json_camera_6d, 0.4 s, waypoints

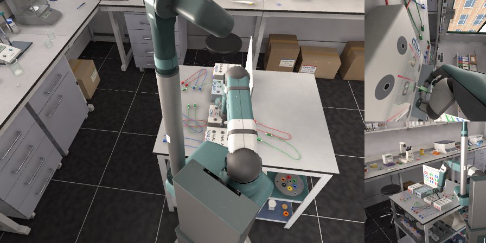R 266 -105 1538, 58 -3 82, -65 -62 44, 2, tips 20 34 107, 21 56 108, 6 46 62. Base. Camera 1173, -5 -65 -76
{"arm": {"position": [0.266, -0.105, 1.538], "rotation": [-0.490, 0.785, 0.378, -0.654, -0.618, 0.436], "gripper": 0.002, "thumb": [0.020, 0.034, 0.107], "index": [0.021, 0.056, 0.108], "middle": [0.006, 0.046, 0.062]}, "base": [0.000, 0.000, 0.000]}

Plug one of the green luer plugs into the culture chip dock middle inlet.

{"arm": {"position": [0.265, -0.100, 1.541], "rotation": [-0.490, 0.786, 0.378, -0.652, -0.618, 0.439], "gripper": 0.001, "thumb": [0.021, 0.048, 0.098], "index": [0.021, 0.043, 0.100], "middle": [0.006, 0.044, 0.063]}, "base": [0.000, 0.000, -0.001]}
